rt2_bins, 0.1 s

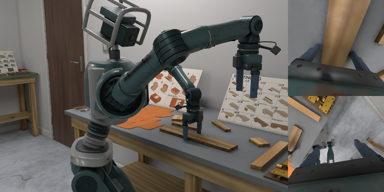R 461 -322 337, 0 -1 -100, 0 -100 1, 110. L 399 169 16, 0 1 -100, 76 65 0, 98. Base. Camera 55 -1322 542, 7 98 -21, 100 -7 -1

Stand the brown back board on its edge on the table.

0 128 128 128 128 128 128 0 128 128 128 128 128 128 28 128 128 128
